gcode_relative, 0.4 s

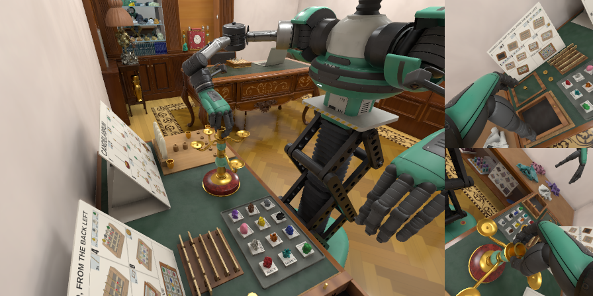R 469 -61 231, -1 -2 -100, -30 95 -1, 24, tips 15 29 124, 24 67 125, 6 69 125, -10 40 61, -21 39 56. L 394 429 315, 0 1 -100, -100 0 0, 96, tips 15 12 123, 21 -106 124, 4 -106 125, -13 -107 122, -28 -104 102. Base. Camera 734 544 579, -34 -77 -53, -91 41 0

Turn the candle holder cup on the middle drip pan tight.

T1 G91 G1 X-1.1 Y0.3 Z-0.1 A-0.1 B-0.1 C-38.3 S8.7
T1 M100 (thumb) 0.5 2.6 -0.5
T1 M100 (index) -0.3 -1.2 -0.4
T1 M100 (middle) 0.1 -1.9 0.0
T1 M100 (ring) -0.4 1.2 -2.8
T1 M100 (little) 0.2 1.6 -2.7
